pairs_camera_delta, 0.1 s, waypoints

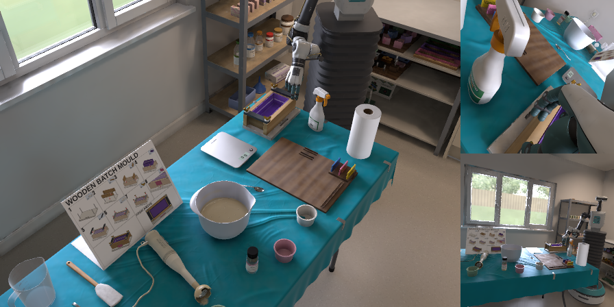R 323 -290 2271, 0 74 67, -29 64 -71, 40, tips 15 18 125, 23 73 125, 6 72 125, -10 40 66, -21 39 60. Base. Camera 1434, 0 -74 -67

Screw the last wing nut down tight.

position x=-8 y=+4 z=-4 rotation rx=+0.0 ry=-2.2 rz=-2.1 grip=-5 thumb thumb_x=+0 thumb_y=+3 thumb_z=-1 index index_x=+0 index_y=+0 index_z=+0 middle middle_x=+0 middle_y=+0 middle_z=+0 ring ring_x=+0 ring_y=+0 ring_z=+0 little little_x=+0 little_y=+0 little_z=+0 | base forward=+0 left=+0 turn_left=-0.1
